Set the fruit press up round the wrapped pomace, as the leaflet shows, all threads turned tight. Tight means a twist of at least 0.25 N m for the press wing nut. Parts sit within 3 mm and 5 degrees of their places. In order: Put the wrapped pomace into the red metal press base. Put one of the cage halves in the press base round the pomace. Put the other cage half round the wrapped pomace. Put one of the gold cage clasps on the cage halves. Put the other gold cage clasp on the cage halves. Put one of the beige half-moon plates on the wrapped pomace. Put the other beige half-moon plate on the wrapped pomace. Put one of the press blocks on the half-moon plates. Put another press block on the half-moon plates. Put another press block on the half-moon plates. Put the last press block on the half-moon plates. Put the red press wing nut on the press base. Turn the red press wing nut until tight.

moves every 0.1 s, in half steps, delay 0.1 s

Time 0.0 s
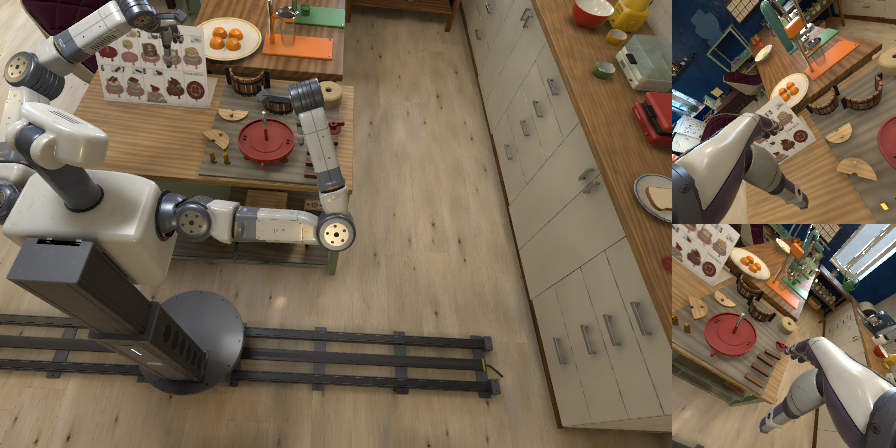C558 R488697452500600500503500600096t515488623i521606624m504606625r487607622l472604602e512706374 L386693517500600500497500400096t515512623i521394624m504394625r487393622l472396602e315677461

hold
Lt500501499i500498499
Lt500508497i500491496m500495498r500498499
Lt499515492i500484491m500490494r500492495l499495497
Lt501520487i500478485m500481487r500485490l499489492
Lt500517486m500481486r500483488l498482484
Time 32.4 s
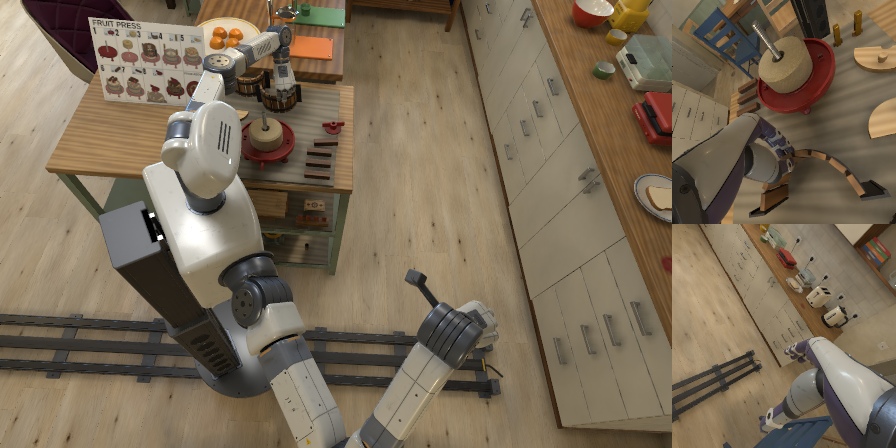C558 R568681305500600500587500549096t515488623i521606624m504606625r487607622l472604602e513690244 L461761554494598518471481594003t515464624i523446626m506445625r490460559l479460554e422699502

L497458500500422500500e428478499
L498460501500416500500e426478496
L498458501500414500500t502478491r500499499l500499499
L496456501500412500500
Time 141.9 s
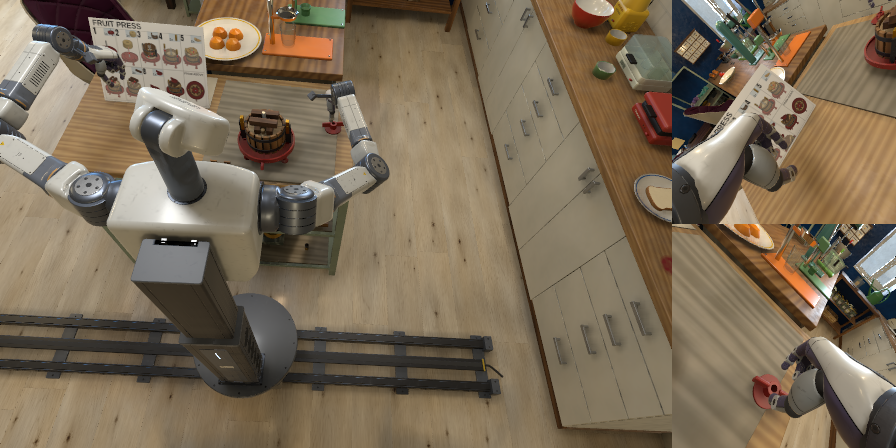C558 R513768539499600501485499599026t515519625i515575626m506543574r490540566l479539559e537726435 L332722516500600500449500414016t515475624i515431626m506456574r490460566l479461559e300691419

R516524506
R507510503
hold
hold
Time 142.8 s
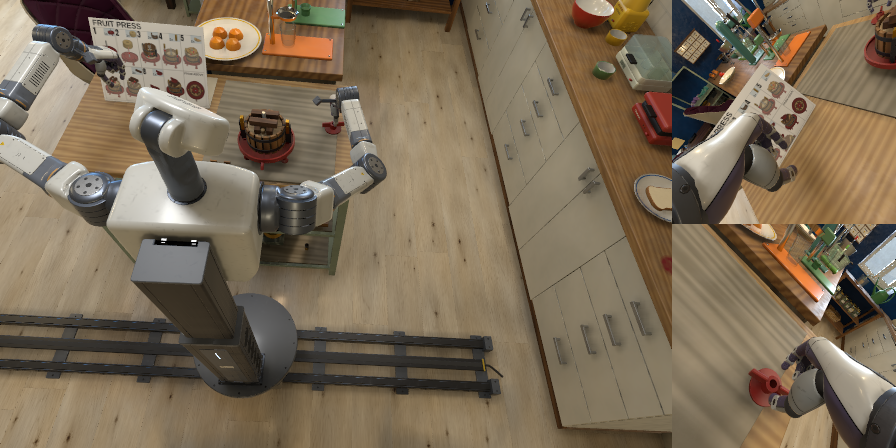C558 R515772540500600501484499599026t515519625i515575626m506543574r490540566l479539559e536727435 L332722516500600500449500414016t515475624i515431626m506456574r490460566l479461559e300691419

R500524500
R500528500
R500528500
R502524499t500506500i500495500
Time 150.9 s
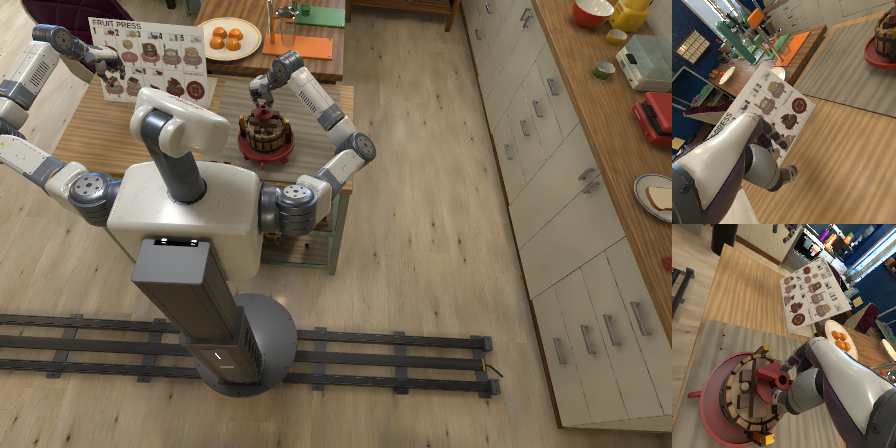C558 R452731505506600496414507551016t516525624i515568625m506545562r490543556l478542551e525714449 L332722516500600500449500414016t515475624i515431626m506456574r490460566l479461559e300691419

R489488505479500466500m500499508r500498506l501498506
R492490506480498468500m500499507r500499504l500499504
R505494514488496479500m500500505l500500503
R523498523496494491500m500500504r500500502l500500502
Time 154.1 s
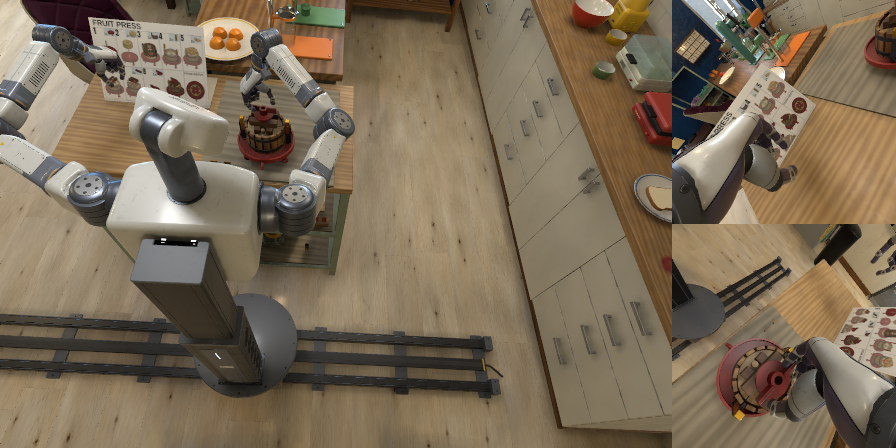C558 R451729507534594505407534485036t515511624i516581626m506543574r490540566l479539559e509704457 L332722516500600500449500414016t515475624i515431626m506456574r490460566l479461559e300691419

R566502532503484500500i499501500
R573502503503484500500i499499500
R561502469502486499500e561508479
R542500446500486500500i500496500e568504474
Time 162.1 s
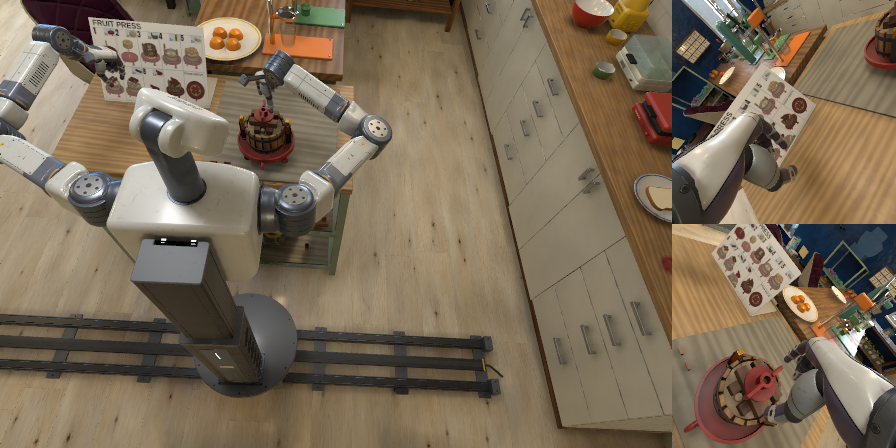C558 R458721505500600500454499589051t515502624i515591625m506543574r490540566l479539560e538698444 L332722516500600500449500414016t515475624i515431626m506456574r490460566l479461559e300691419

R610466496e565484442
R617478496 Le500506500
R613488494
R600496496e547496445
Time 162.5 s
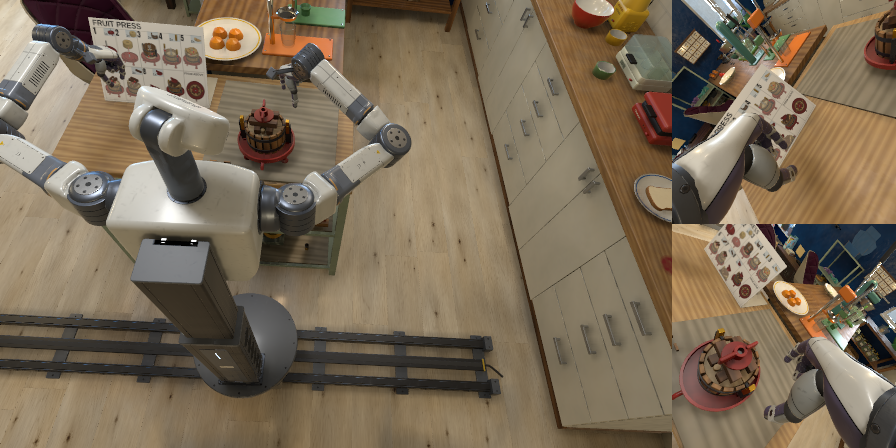C558 R477716505499600501454499589051t515502624i515591625m506543574r490540566l479539560e548696435 L332722516500600500449500414016t515475624i515431626m506456574r490460566l479461559e299690419

R574496497e535492456
R549500497
R523500498
R507502500
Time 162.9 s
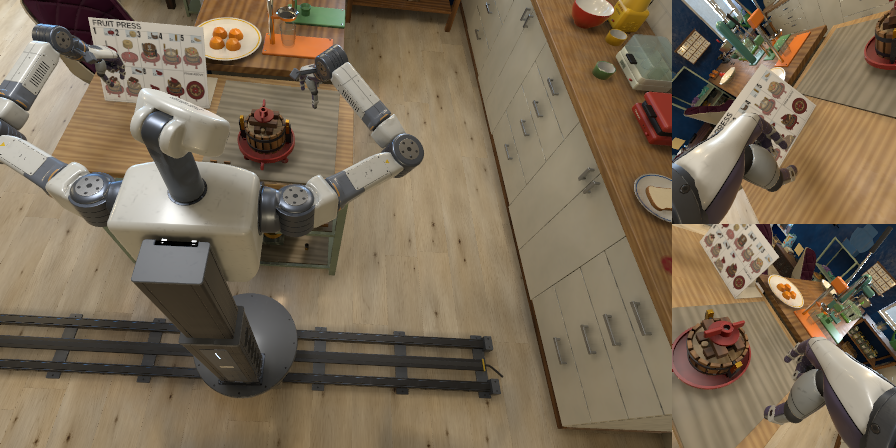C558 R491716504499600500454499589051t515502624i515591625m506543574r490540566l479539560e556695426 L332722516500600500449500414016t515475624i515431626m506456574r490460566l479461559e300691419

hold
hold
hold
hold
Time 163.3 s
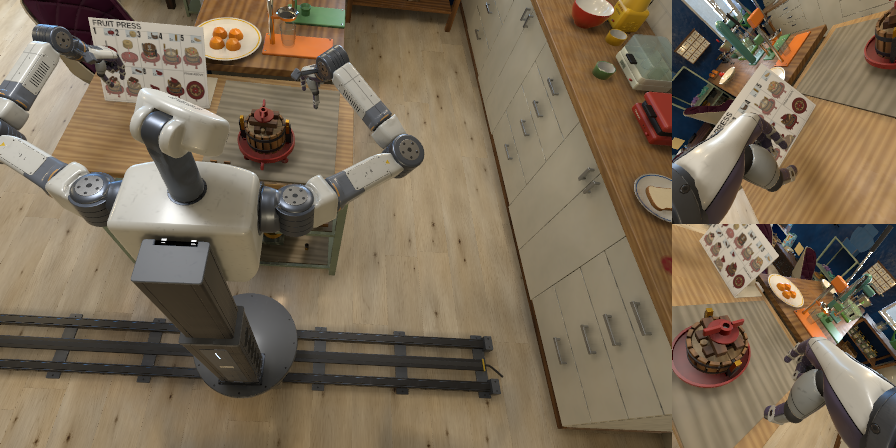C558 R491716504499600500454500589051t515502624i515591625m506543574r490540566l479539560e556695426 L332722516500600500449500414016t515475624i515431626m506456574r490460566l479461559e300691419

hold
R500500500
hold
hold
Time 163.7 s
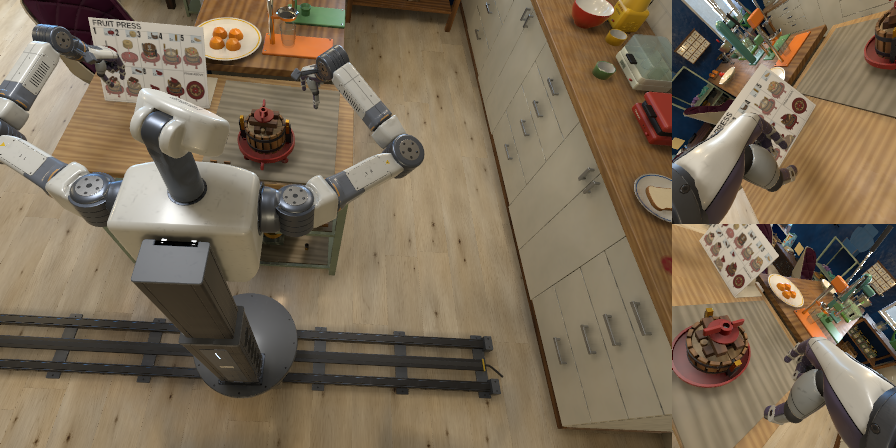C558 R491716504499600500454500589051t515502624i515591625m506543574r490540566l479539560e556695426 L332722516500600500449500414016t515475624i515431626m506456574r490460566l479461559e300691419

hold
hold
hold
hold
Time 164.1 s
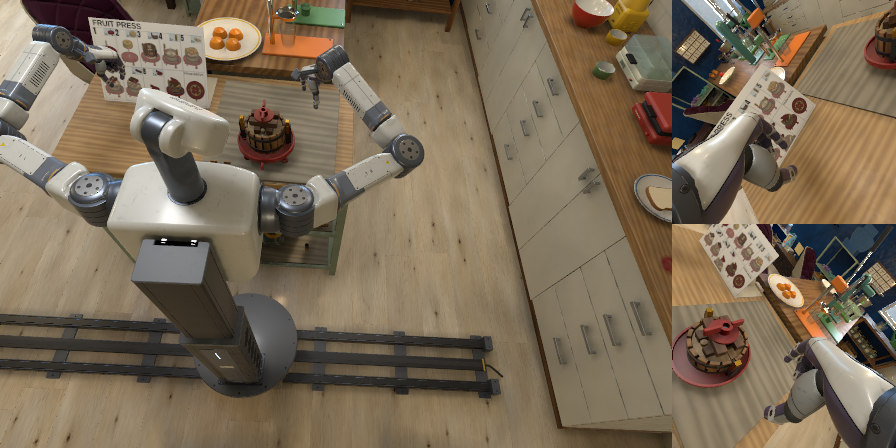C558 R491716504499600500454500589051t515502624i515591625m506543574r490540566l479539560e556695426 L332722516500600500449500414016t515475624i515431626m506456574r490460566l479461559e300691419

done
